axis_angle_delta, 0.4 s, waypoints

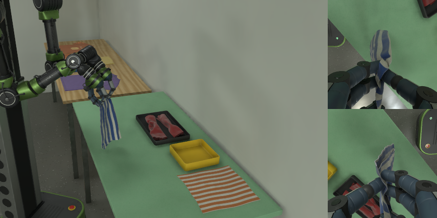R 482 -35 298, 18 10 -98, -98 1 -18, 0, tips 0 -5 142, 12 7 145, -12 6 145. L 482 46 297, 18 -10 -98, 98 -1 18, 0, tips 0 5 143, 12 -7 146, -12 -5 145. Base. Camera 1186 -1470 1014, -23 87 -43, 96 27 3

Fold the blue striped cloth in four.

right position: -1.1 0.2 -0.1; rotation: -0.17 0.98 -0.02 0.3; thumb: 0.0 0.9 -0.4; index: 0.0 -0.7 -0.3; middle: 0.0 -0.8 -0.3
left position: -1.2 0.2 0.0; rotation: 0.07 0.99 -0.08 0.2; gripper: 0.0; thumb: 0.0 -1.0 -0.5; index: 0.0 1.0 -0.4; middle: 0.0 0.9 -0.4
